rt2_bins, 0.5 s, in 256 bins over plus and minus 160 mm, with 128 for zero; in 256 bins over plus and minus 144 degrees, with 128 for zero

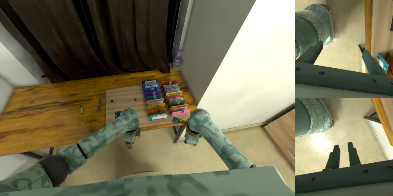R 307 -229 920, 1 0 -100, 95 -30 1, 20. L 346 47 896, 0 1 -100, 95 -30 0, 96. Base. Camera 90 -7 1584, 60 -5 -80, -9 -100 0

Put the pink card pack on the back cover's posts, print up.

0 128 128 128 128 128 128 208 128 128 128 128 128 128 32 176 111 133
